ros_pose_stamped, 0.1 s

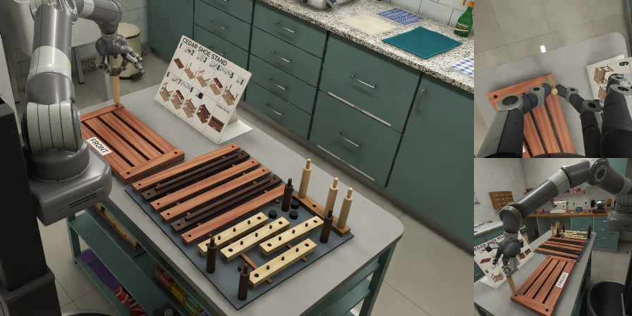R 582 617 198, 20 25 -95, 93 -34 11, 5, tips 0 -15 175, 30 108 170, 0 13 178, -30 96 176. Base. Camera -329 -988 1131, 57 57 -59, 74 -67 8
pose: {position: {x: 0.5823, y: 0.6173, z: 0.1979}, orientation: {x: -0.805, y: -0.571, z: -0.155, w: 0.044}}
gripper: {position: 0.0051}
thumb: {thumb_x: 0.0000, thumb_y: -0.0153, thumb_z: 0.1751}
index: {index_x: 0.0303, index_y: 0.1081, index_z: 0.1702}
middle: {middle_x: 0.0000, middle_y: 0.0131, middle_z: 0.1776}
ring: {ring_x: -0.0303, ring_y: 0.0958, ring_z: 0.1760}
base: {forward: 0.0000, left: 0.0000, turn_left: 0.000}

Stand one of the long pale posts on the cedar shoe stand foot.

pose: {position: {x: 0.5819, y: 0.6167, z: 0.1926}, orientation: {x: -0.805, y: -0.571, z: -0.155, w: 0.044}}
gripper: {position: 0.0000}
thumb: {thumb_x: 0.0000, thumb_y: 0.0055, thumb_z: 0.1649}
index: {index_x: 0.0303, index_y: 0.1080, index_z: 0.1705}
middle: {middle_x: 0.0000, middle_y: -0.0203, middle_z: 0.1592}
ring: {ring_x: -0.0303, ring_y: 0.0954, ring_z: 0.1761}
